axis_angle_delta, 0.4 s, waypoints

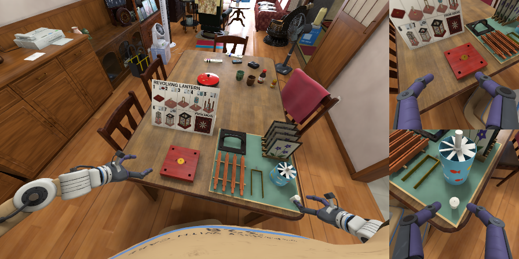R 180 -508 803, 62 9 -78, 14 -99 0, 50, tips 0 -34 146, 0 33 147. L 399 164 932, 51 -53 -68, -72 -69 0, 83, tips 0 50 146, 0 -49 147. Base. Head -9 51. Camera 87 -13 1505, 62 -10 -78, -16 -99 0

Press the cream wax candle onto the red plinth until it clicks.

right position: 0.4 0.1 -0.9; gripper: 4.1; thumb: 0.0 0.5 0.0; index: 0.0 -0.5 0.0
left position: 0.0 0.1 0.0; gripper: 8.4; thumb: 0.0 0.1 0.0; index: 0.0 -0.1 0.0
base: 0.0 0.0 0.0
head: -0.1 0.0
